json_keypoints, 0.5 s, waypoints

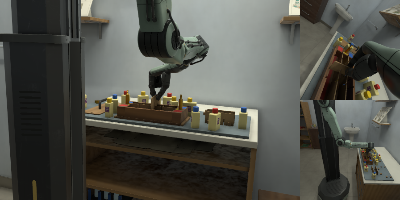R 149 499 111, -13 14 -98, -85 50 19, 0, tips 20 48 148, 22 65 150, 8 54 76, -13 52 67. Base. Camera 113 -706 327, 1 98 -19, 100 0 3
{"arm": {"points": [165.3, 481.9, 229.0, 157.8, 493.5, 109.4, 140.8, 503.5, 113.1], "thumb": [19.6, 48.0, 148.0], "index": [22.3, 64.6, 150.1], "middle": [8.2, 54.4, 76.1], "ring": [-13.3, 51.7, 67.2]}, "base": [0.0, 0.0, 0.000]}

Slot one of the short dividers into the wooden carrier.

{"arm": {"points": [168.0, 492.6, 218.1, 158.4, 496.8, 98.2, 141.5, 507.0, 101.5], "thumb": [20.5, 59.6, 144.5], "index": [24.1, 53.2, 146.1], "middle": [8.2, 54.0, 76.2], "ring": [-13.3, 51.7, 67.1]}, "base": [0.1, 0.0, -0.001]}
